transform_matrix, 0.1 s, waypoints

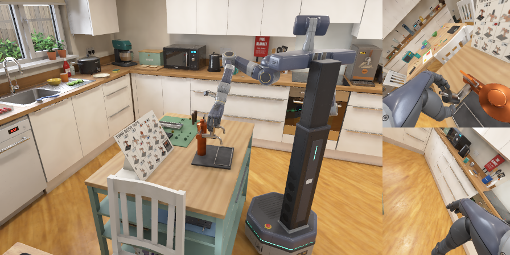R 330 -405 255, 0 0 -100, 100 0 0, 96, tips 15 -12 123, 21 106 124, 4 106 125, -13 107 122, -28 104 102. L 52 585 244, 1 -1 -100, 66 -75 1, 42, tips 16 -19 125, 24 -75 126, 7 -75 126, -10 -40 66, -22 -39 60. Base. Camera -1194 1184 877, 85 -32 -42, -35 -94 0
right matrix: -0.001 1.000 -0.002 0.330 1.000 0.001 0.002 -0.405 0.002 -0.002 -1.000 0.255; gripper: 0.096; thumb: 0.015 -0.012 0.123; index: 0.021 0.106 0.124; middle: 0.004 0.106 0.125; ring: -0.013 0.107 0.122; little: -0.028 0.104 0.102
left matrix: 0.748 0.664 0.009 0.052 0.664 -0.748 -0.006 0.585 0.003 0.010 -1.000 0.244; gripper: 0.042; thumb: 0.016 -0.019 0.125; index: 0.024 -0.075 0.126; middle: 0.007 -0.075 0.126; ring: -0.010 -0.040 0.066; little: -0.022 -0.039 0.060
base: 0.000 0.000 0.000

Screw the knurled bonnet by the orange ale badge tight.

right matrix: 0.000 1.000 -0.001 0.330 1.000 0.000 0.001 -0.404 0.001 -0.001 -1.000 0.256
left matrix: 0.375 0.927 0.005 0.052 0.927 -0.375 -0.001 0.586 0.001 0.005 -1.000 0.245; ring: -0.010 -0.041 0.065; little: -0.021 -0.039 0.059
